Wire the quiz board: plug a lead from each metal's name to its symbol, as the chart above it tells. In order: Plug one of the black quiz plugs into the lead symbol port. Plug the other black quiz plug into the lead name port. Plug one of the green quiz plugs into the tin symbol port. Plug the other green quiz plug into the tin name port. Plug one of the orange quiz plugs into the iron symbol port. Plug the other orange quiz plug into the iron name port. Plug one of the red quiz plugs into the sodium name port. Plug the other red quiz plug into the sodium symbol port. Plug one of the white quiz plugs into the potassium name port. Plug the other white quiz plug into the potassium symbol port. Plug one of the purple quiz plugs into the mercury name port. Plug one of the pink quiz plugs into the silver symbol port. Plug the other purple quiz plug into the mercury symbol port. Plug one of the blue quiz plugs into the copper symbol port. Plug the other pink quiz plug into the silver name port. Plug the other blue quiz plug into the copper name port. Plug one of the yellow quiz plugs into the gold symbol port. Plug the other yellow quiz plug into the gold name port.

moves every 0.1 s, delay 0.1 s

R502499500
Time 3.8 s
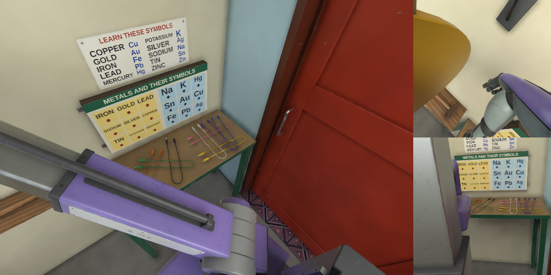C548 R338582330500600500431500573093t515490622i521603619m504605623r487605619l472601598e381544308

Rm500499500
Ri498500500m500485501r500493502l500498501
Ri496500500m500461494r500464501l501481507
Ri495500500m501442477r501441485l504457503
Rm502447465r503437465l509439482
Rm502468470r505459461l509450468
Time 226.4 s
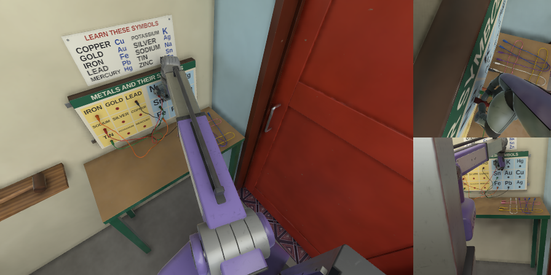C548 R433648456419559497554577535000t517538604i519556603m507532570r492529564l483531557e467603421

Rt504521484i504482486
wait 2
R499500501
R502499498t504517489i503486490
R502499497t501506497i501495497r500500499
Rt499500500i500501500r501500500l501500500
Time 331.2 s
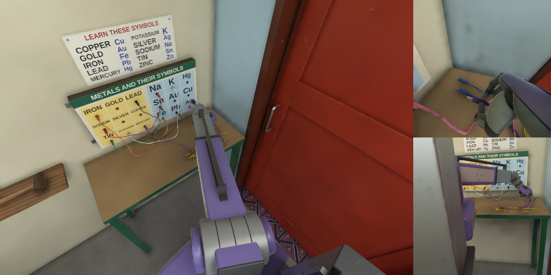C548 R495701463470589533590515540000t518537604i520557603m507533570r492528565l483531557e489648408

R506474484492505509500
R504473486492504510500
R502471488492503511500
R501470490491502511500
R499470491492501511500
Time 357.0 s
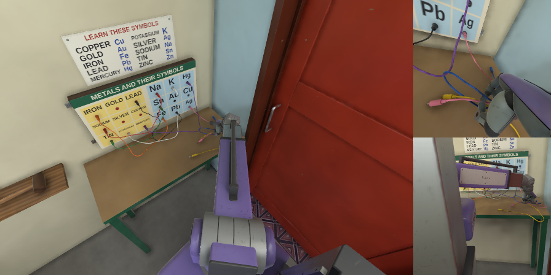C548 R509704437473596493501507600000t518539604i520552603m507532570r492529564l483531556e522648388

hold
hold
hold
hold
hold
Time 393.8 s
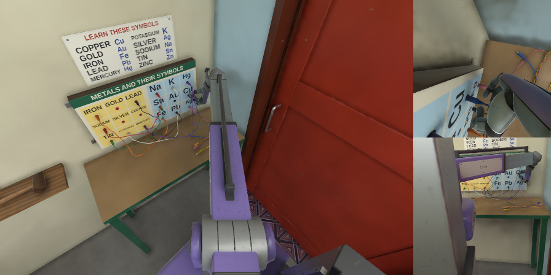C549 R473668476407536497534591524008t518528604i518567605m506536587r492531578l482533568e511624441

R519499474501501500500
R523502462503499500500
R525505457507495499500
R522506461510490499500
R516507467512485498500
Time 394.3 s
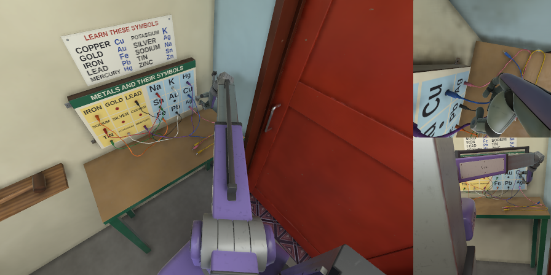C549 R484669462407537497534589531009t518528604i518567605m506536587r492532578l482532570e520626424

R512508473512484498500
R510508476512484498500
R508508478512484498500
R507509479513483498500
R505510480513483498500
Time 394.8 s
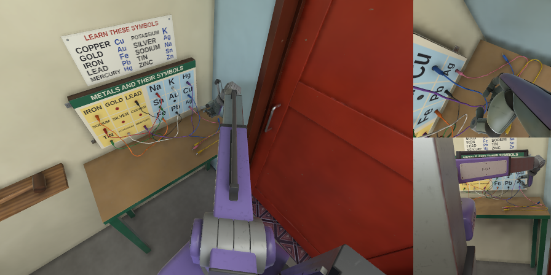C548 R489673449411542482526579556009t518528604i518567605m506536587r492532578l482532570e525630414

R503510481512484498500
R502510483512485497500
R502510483512484497500
R501511484512484497500
R501511485512484498500
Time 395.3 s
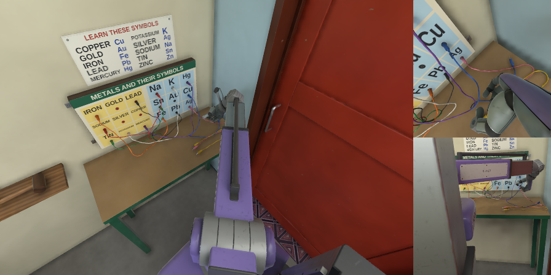C548 R491678440420551468511564576009t518528604i518567605m506536587r492532578l482532570e526635407

R500511486512484498500
R500511486512484498500
R499512487512484497500
R498512487512484497500
R497511488512484497500
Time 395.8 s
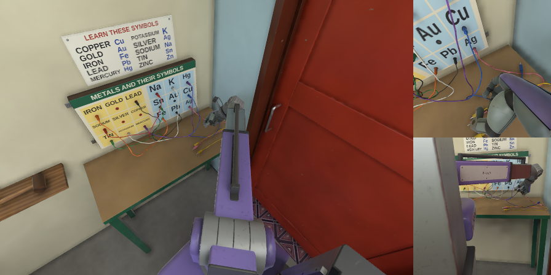C548 R491685433432562460491547588009t518528604i518567605m506536587r492532578l482532570e526640403

R497511489512484498500
R498511490512484498500
R498511490512485497500
R497511490513485497500
R496511491513485497500
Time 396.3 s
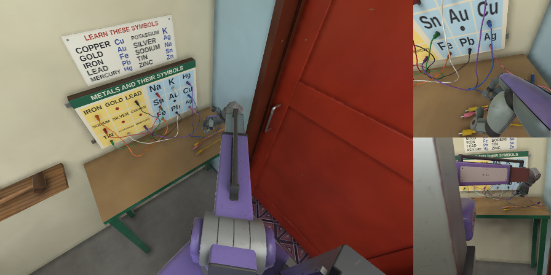C548 R490691428447573458469530590009t518528604i518567605m506536587r492532578l482532570e525644399

R497511492513484498500
R497511492512484498500
R497511492513484497500
R497510493513485497500
R497509494513485497500
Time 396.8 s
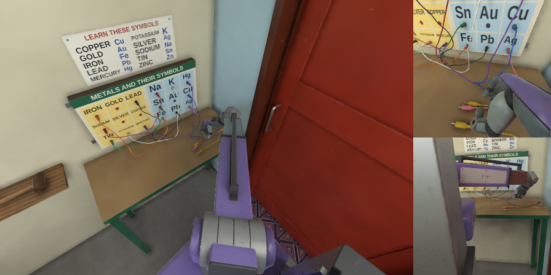C548 R489697424461584463447513584009t518528604i518567605m506536587r492532578l482532570e523648397

R497510494512486498500
R497511494511487498500
R498512495508490499500
R499513496504493499500
R499512498
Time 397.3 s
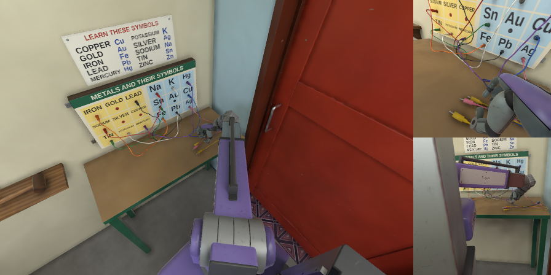C548 R488703422471591471431501572009t518528604i518567605m506536587r492532578l482532570e521653395

hold
hold
R500499499
hold
R499500499500499500500t500501500i500499500
R493505497497497498500t500503499i500497499m500500499r500499499l501500500
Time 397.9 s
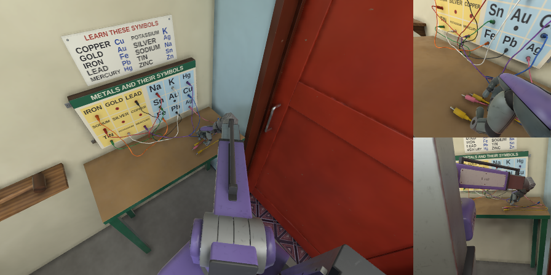C548 R488705422472591470429501571009t518528604i518567605m506536587r492532578l482532570e521654395

R486511495495494496500t500501500i500499500m500501500l500500501
R481514493493492495500
R482514493493492496500m500500501l500500501
R488514495
R495515497498498499500
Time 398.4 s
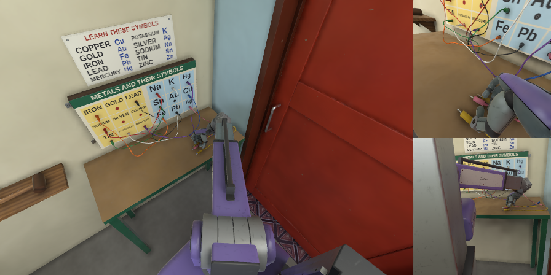C548 R481712419481589459423512562007t518529604i518566605m506536587r492531578l482532571e513658400

R499515499
R500514500
R500512500
R500513499t500502500i500500501
Rt500505500i500497501m500501501r500501500
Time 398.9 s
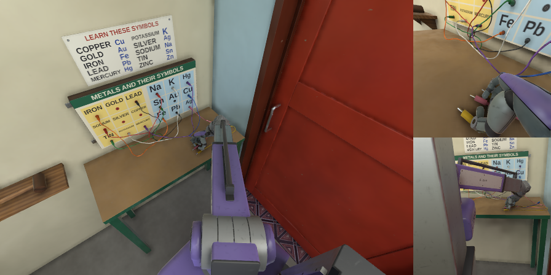C548 R485712421481590460421510561005t518529604i519563603m506535585r492531578l482532571e518659403

hold
Rt500505500i500497501
R501512498i500497501
Rt500503500i500497500
Rt500503500i500496500
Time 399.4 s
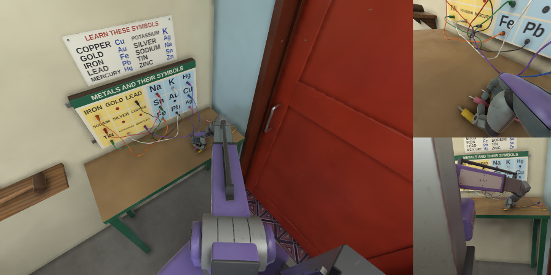C548 R483717424480590462422509562000t518535604i519558603m506535584r492532578l482532571e516664405

Rt500503500i500496499
Rt500500499i500499500
Rt501504497i501497498m500500501r500499498l501500498
Rt501507495i502494496m501499496r500499496l501499496
Rt501509495i502493495m501498496l502499496
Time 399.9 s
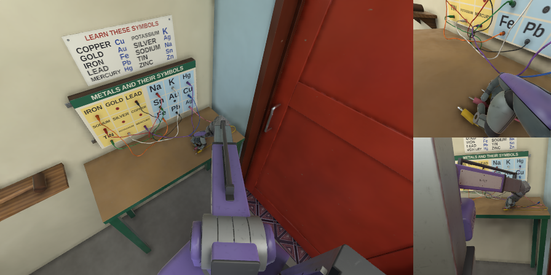C548 R483717424481590462422509562000t518536604i520556603m506535582r492531577l482532569e516664405

Rt500510495i501491495m501499496r500499496l502499496
Rm501499496r500499496l502500496
Rm501499496r500499496l501499496
Rt501510494m501499496r500499496l501499496
Rm500499496r500499496l501499496
